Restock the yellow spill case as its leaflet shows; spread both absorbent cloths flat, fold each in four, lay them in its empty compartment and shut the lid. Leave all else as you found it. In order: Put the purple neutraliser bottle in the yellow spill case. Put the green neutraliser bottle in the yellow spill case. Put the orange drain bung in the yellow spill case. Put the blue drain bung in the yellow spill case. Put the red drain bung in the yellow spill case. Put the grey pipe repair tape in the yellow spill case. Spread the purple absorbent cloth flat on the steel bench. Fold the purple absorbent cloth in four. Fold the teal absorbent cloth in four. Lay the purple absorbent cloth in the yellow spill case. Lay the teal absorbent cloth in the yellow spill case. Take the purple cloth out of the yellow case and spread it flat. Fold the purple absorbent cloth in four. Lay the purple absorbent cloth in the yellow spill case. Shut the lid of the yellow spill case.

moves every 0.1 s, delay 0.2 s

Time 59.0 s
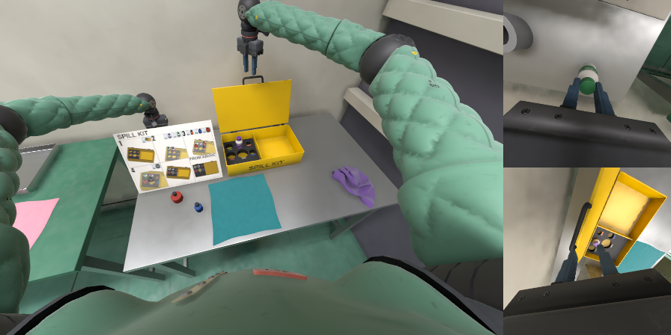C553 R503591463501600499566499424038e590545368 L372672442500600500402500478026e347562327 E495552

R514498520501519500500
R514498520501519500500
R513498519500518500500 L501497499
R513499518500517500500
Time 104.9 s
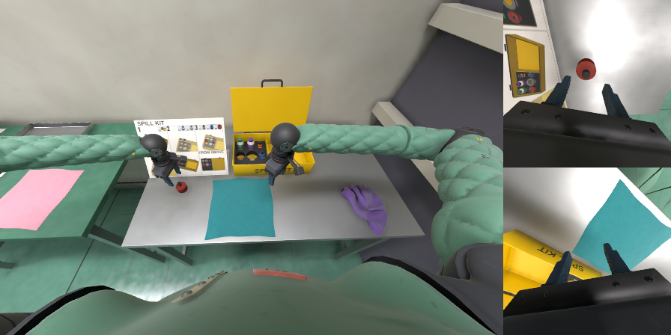C552 R525642345500600500432500427060e650588331 L411666362500600500475500403060e319558294 E495552

hold
L502507499
L503517499
L502522500
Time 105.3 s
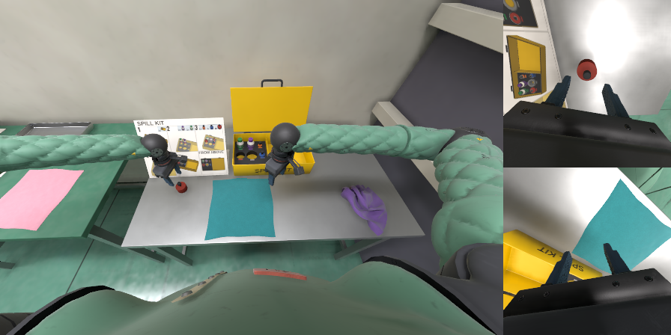C552 R525642345500600500432500427060e650588331 L412667362500600500475500403060e319559295 E495552

L501521500
L501519499e507509511
L501517499e507508511
L501509499e505505508
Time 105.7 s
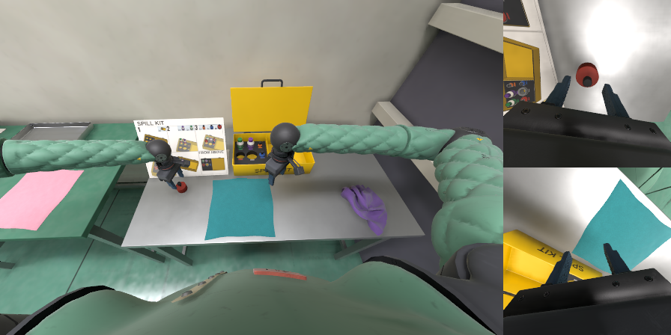C552 R525642345500600500432500427060e650588331 L412676362500600500475500403060e321563297 E495552

L501502498e504503506
hold
L501498499500500500460
L501498499500500500460
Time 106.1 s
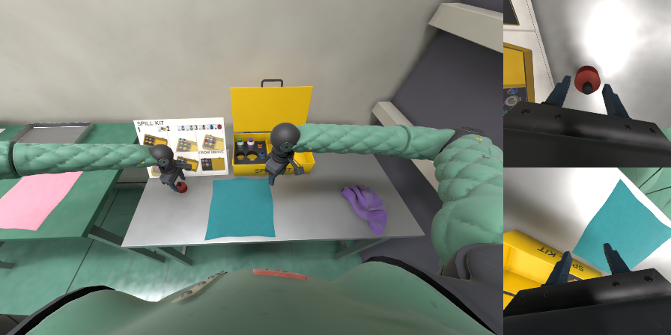C552 R525642345500600500432500427060e650588331 L412680362500600500475500403060e322563298 E495552

L501498499500500500460
L501499499500500500467
hold
hold
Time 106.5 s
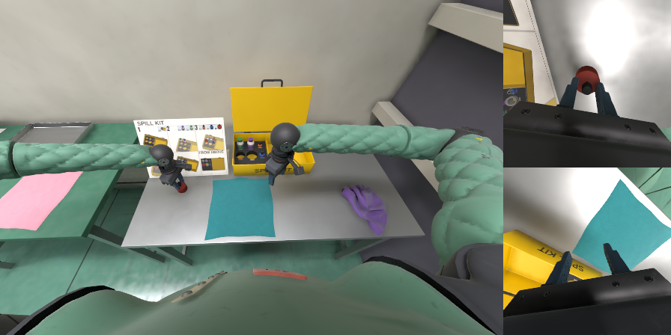C552 R525642345500600500432500427060e650588331 L412679362500600500475500403020e322563298 E495552

hold
hold
L500498499500500500493
hold
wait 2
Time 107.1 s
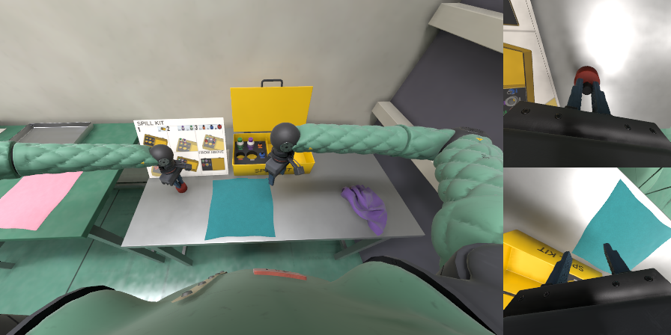C552 R525642345500600500432500427060e650588331 L412679362501600500475500403017e321563298 E495552

L501482499
L501465499
L501451499e495480494
L501446499e496477495
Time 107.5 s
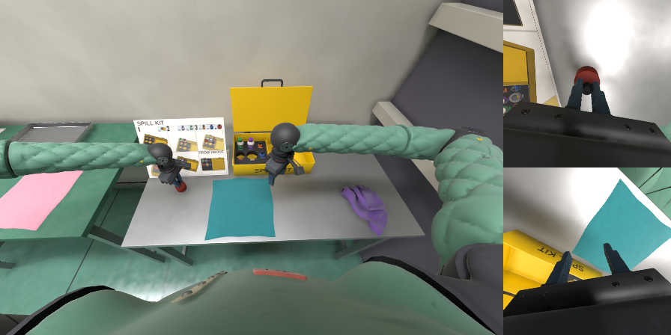C552 R525642345500600500432500427060e650587331 L412670362501600500475500403017e320561296 E495552

L501442500
L501442500
L501444499
L503443501e499481497
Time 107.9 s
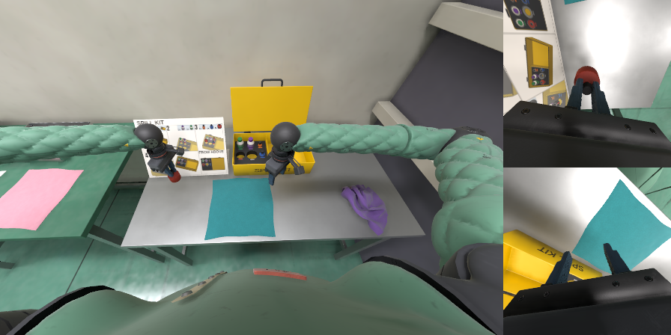C552 R525641345500600500432500427060e650587331 L412649362501600500475500403017e317551291 E495552

L512448507e506480511
L523455515e514481526
L535471524
L543487529
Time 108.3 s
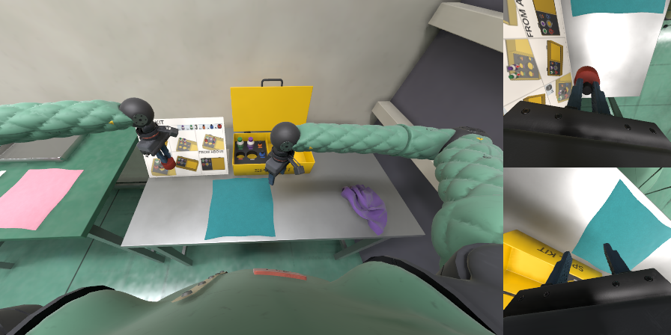C552 R526641345500600500432500427060e651587332 L417628366501600500475500403017e318543293 E495552

L547495531
L547498530e536497552
L547498530e541497552
L546497531e542499549
